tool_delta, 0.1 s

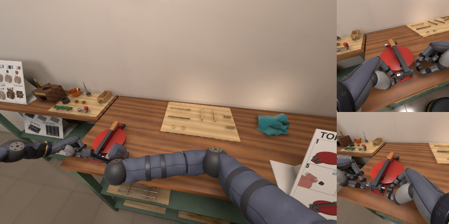R -270 523 302, -63 76 12, 19 0 98, 6, tips 15 31 125, 16 60 126, 7 45 63, -10 43 56, -22 42 51. L -374 519 314, 49 87 -8, -16 0 -99, 0, tips 15 -39 124, 17 -51 125, 7 -44 68, -10 -41 61, -21 -40 55. Base. Head 0 40. Camera 560, 0 65 76, 100 0 0

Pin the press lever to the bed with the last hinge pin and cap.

R501500501500500500494t502512497i502488496m500500500r500500501l500500501 L502500501t501495498i501504499m500500500r500500499l500500500 B500500500 E499500
